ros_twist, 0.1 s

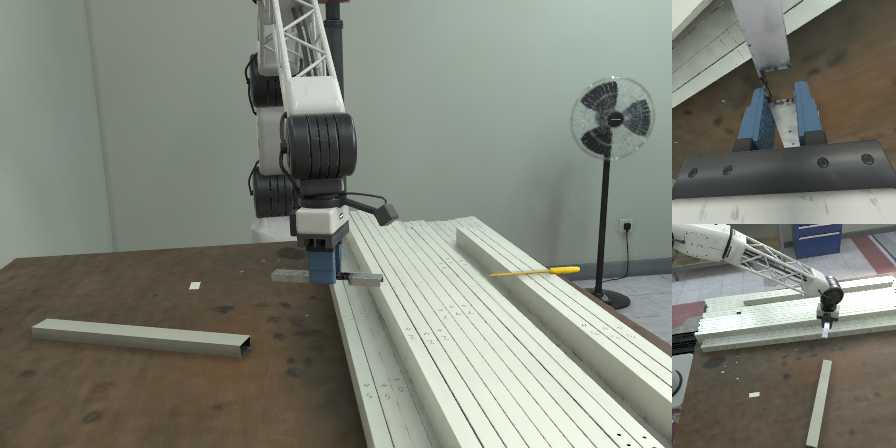R 928 34 129, 0 1 -100, 92 -38 0, 23. Camera 1823 -54 411, -97 12 -23, 13 99 -3

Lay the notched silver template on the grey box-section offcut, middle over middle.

twist: {linear: {x: -0.073, y: -0.236, z: -0.021}, angular: {x: 0.00, y: 0.00, z: 0.00}}
gripper: {position: 0.000}
